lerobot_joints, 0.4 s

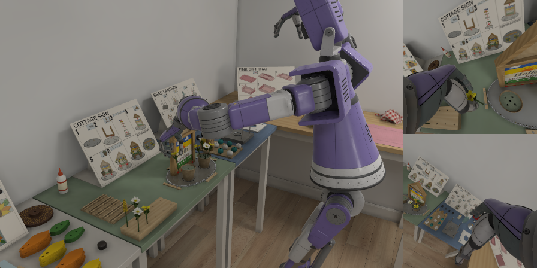R joints 136 82 -63 109 -82 113 -152, 301 -383 588, 0 0 -100, 100 0 0, 96, tips 15 -12 123, 21 106 124, 4 106 125, -13 107 122. L joints 85 46 -87 92 53 -70 77, 539 207 171, -14 -14 -98, -91 -37 19, 28, tips 17 -25 125, 21 -68 125, 4 -68 125, -10 -40 66. Torso joints 521. Base. Camera -223 1258 799, 48 -79 -39, -86 -52 0
{"right_j1.pos": 136.2, "right_j2.pos": 82.4, "right_j3.pos": -63.3, "right_j4.pos": 109.3, "right_j5.pos": -82.1, "right_j6.pos": 112.8, "right_j7.pos": -151.6, "right_grip.pos": 100, "right_thumb_x.pos": 15.0, "right_thumb_y.pos": -12.0, "right_thumb_z.pos": 123.1, "right_index_x.pos": 21.1, "right_index_y.pos": 105.7, "right_index_z.pos": 124.2, "right_middle_x.pos": 4.0, "right_middle_y.pos": 106.3, "right_middle_z.pos": 125.3, "right_ring_x.pos": -12.5, "right_ring_y.pos": 106.7, "right_ring_z.pos": 121.6, "left_j1.pos": 85.3, "left_j2.pos": 45.8, "left_j3.pos": -86.8, "left_j4.pos": 91.8, "left_j5.pos": 53.5, "left_j6.pos": -69.9, "left_j7.pos": 76.8, "left_grip.pos": 29, "left_thumb_x.pos": 17.0, "left_thumb_y.pos": -24.5, "left_thumb_z.pos": 124.5, "left_index_x.pos": 20.7, "left_index_y.pos": -67.7, "left_index_z.pos": 125.2, "left_middle_x.pos": 4.2, "left_middle_y.pos": -67.8, "left_middle_z.pos": 125.1, "left_ring_x.pos": -10.1, "left_ring_y.pos": -40.2, "left_ring_z.pos": 66.4, "t1.pos": 520.7, "forward.pos": 0.0, "left.pos": 0.0, "turn_left.pos": 0.0}

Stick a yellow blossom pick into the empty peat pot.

{"right_j1.pos": 136.4, "right_j2.pos": 82.3, "right_j3.pos": -63.1, "right_j4.pos": 109.3, "right_j5.pos": -81.9, "right_j6.pos": 112.9, "right_j7.pos": -151.5, "right_grip.pos": 100, "right_thumb_x.pos": 14.9, "right_thumb_y.pos": -12.0, "right_thumb_z.pos": 123.1, "right_index_x.pos": 21.1, "right_index_y.pos": 105.6, "right_index_z.pos": 124.3, "right_middle_x.pos": 3.9, "right_middle_y.pos": 106.3, "right_middle_z.pos": 125.3, "right_ring_x.pos": -12.6, "right_ring_y.pos": 106.7, "right_ring_z.pos": 121.6, "left_j1.pos": 84.7, "left_j2.pos": 33.1, "left_j3.pos": -85.6, "left_j4.pos": 81.0, "left_j5.pos": 54.4, "left_j6.pos": -75.2, "left_j7.pos": 83.7, "left_grip.pos": 14, "left_thumb_x.pos": 16.9, "left_thumb_y.pos": -37.7, "left_thumb_z.pos": 121.5, "left_index_x.pos": 20.1, "left_index_y.pos": -61.9, "left_index_z.pos": 124.1, "left_middle_x.pos": 4.4, "left_middle_y.pos": -61.1, "left_middle_z.pos": 122.6, "left_ring_x.pos": -10.1, "left_ring_y.pos": -39.5, "left_ring_z.pos": 65.9, "t1.pos": 520.1, "forward.pos": 0.0, "left.pos": 0.0, "turn_left.pos": 0.0}
